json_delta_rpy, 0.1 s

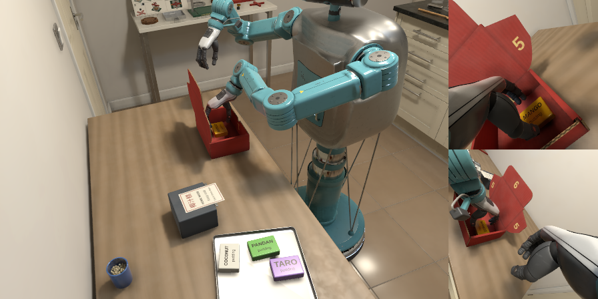R 430 -291 201, 0 0 -100, 90 43 0, 27, tips 15 26 125, 21 68 126, 4 68 125. L 469 -94 52, 2 0 -100, -100 1 -2, 59, tips 15 -10 125, 21 -84 126, 4 -84 125. Base. Camera 763 948 769, -22 -75 -62, -94 33 -6

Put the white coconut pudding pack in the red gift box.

{"left": {"position": {"x": -0.3, "y": 7.9, "z": 18.8}, "grip": 0.65}}
